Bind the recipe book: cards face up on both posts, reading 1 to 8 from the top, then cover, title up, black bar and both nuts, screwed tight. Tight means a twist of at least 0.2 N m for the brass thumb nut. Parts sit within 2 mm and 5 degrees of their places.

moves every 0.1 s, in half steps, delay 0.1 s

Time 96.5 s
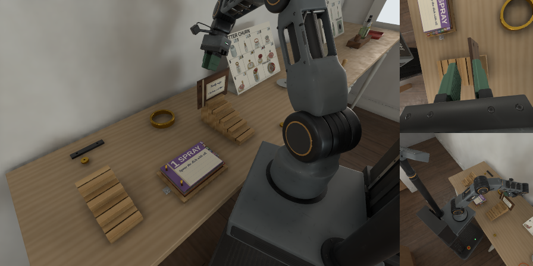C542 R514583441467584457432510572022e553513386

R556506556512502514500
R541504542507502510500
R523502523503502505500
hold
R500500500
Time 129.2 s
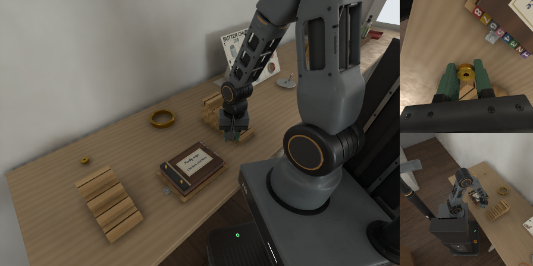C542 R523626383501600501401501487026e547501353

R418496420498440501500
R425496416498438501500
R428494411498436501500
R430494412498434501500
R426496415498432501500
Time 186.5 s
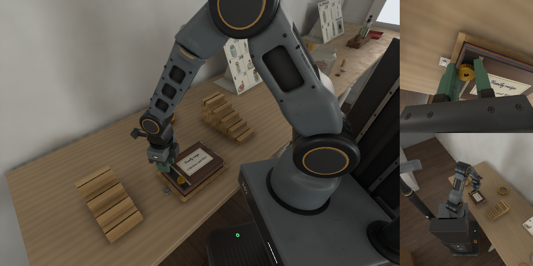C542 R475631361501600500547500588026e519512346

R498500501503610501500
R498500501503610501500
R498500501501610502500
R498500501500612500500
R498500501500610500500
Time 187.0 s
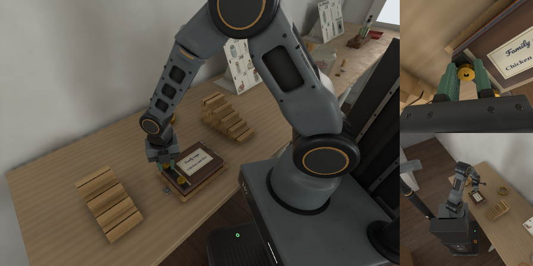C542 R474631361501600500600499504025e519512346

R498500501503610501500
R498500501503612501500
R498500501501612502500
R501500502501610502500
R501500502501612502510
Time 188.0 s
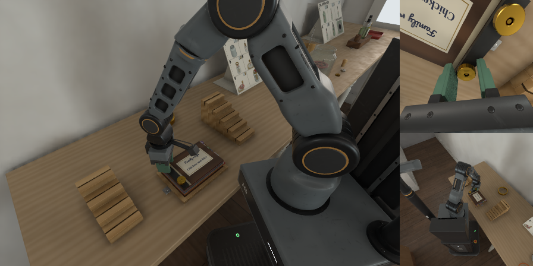C542 R474631362501600500487500401034e519512346

hold
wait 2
R500500500500458500500
R500500500500414500500
R500500500500398500500
R500500500500398500500
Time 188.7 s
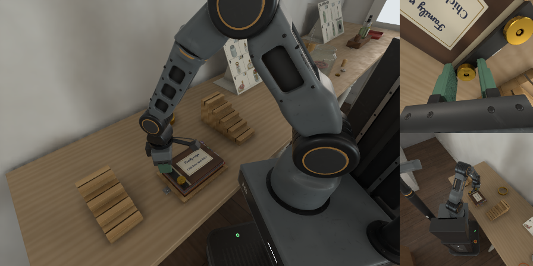C542 R474631361501600500537500407034e519512346

R500500500498398501500
R500500500497398499500
R501500502499396498500
R500500500500398500500
R500500500500398500500
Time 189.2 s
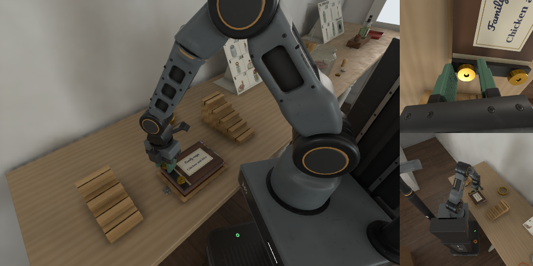C542 R474631362501600500595499469034e519512346

R500500500500398500500
R500500500499398498500
R500500500499398498500
R500500500498398501500
R500500500498396501500
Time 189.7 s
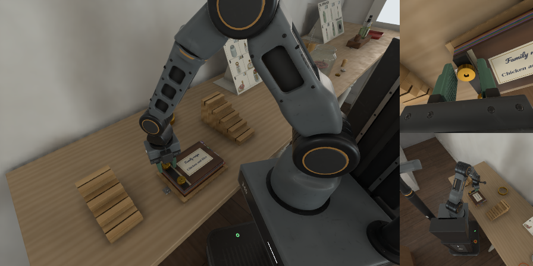C542 R474631361500600500574500568034e519512346

R500500500499398498500
R500500500499400498500
R500500500500398500500
R500500500500396500500
R500500500500398500500
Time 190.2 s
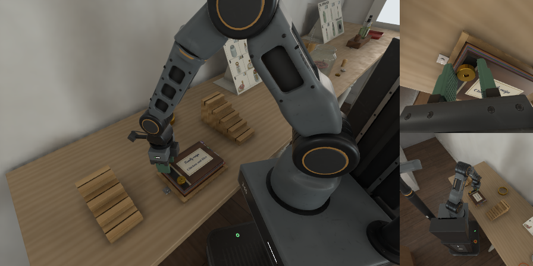C542 R475631362501600500496500600034e519512346

R498500501500398500465
R500500500499398498500
R500500500499404498500
R500500500500440500500
hold
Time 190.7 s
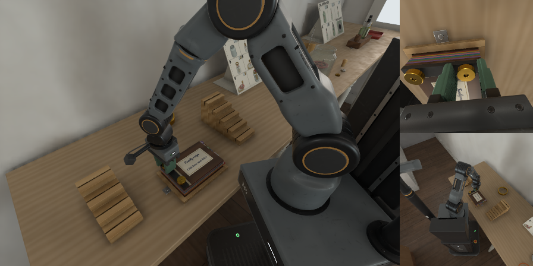C542 R474631362501600501418500557034e519512346

hold
hold
hold
hold
R500500500500546500500
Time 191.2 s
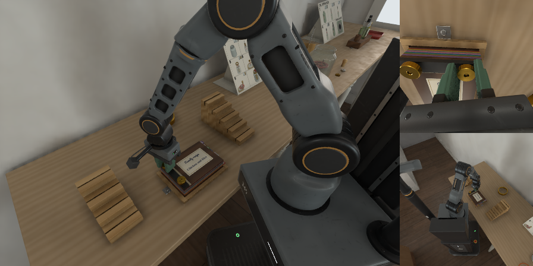C542 R474631361501600501417500556026e519512346

R500500500500592500500
R500500500501610502500
R500500500501610502500
R500500500500612500500
R500500500500610500500
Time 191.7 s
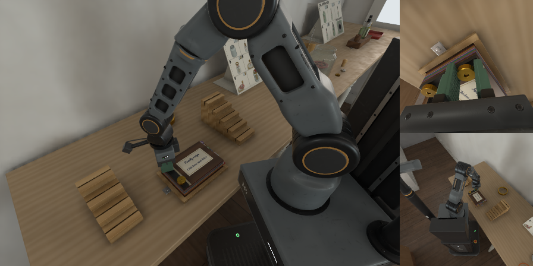C542 R474631361501600500488500599025e519512346

R498500501500610500500
R498500501503610501500
R498500501503612501500
R500500500501610502500
R500500500500598500500
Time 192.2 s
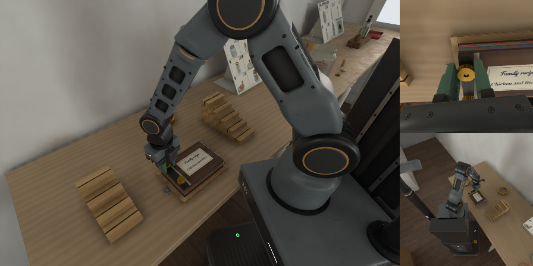C542 R474631361500600500585500553026e519512346

R500500500500578500500
R500500500500556500500
R500500500500536500500
R500500500500526500500
R500500500500526500500
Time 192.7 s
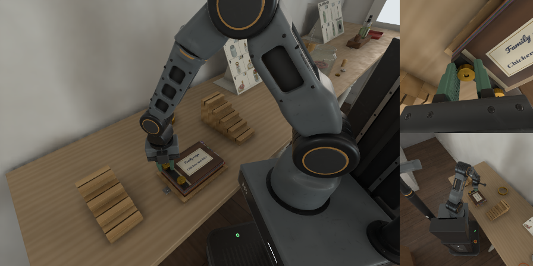C542 R474631362500600500600500507025e519512346

R500500500500500500500
R500500500500488500500
hold
hold
hold
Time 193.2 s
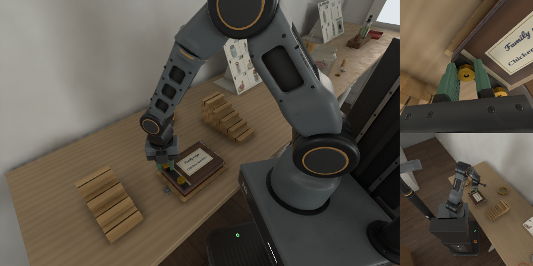C542 R474631362500600500600500507025e519512346

R500500500500508500500
R500500500500518500500
R500500500500522500500
R500500500500520500500
hold
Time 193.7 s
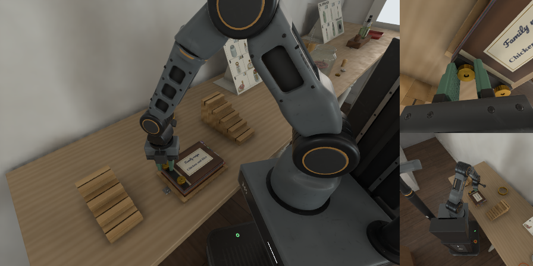C542 R474631362500600500600500494026e519512346

hold
R500500500500502500510
hold
hold
hold
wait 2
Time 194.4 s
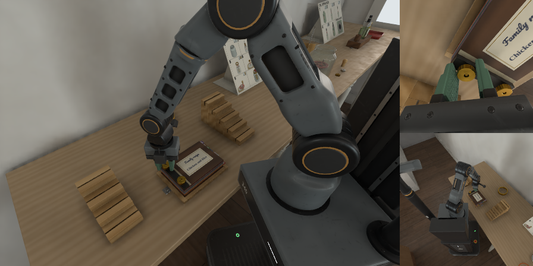C542 R474631362500600500600500493036e519512346

R500496500500500500506
R500480500
R498460501501500502500
R494434502503500508500
R490416502505500514500
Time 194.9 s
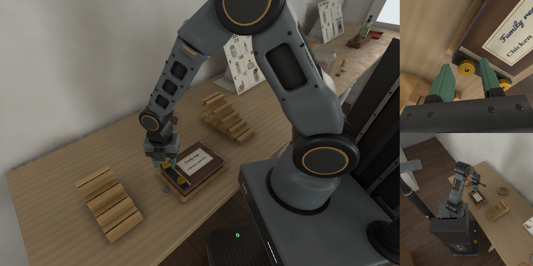C542 R474623362498600501600502493042e525507344

R485406506508500522500
R482406505507500524500
R485420506508500522500
R489440505506500515500
R492468503503500508500
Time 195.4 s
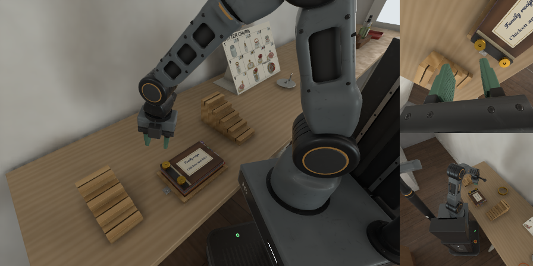C542 R470602363480598507598521494042e542499338

R496490501
hold
hold
hold
hold
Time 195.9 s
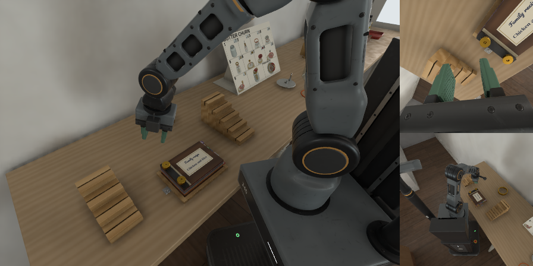C542 R470599363478597508597522494042e543499338

hold
hold
hold
hold
hold
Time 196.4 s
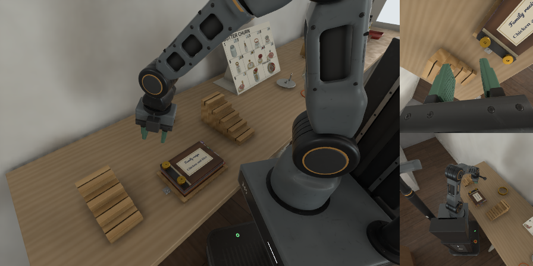C542 R470599363478597508597522494042e543499338

done
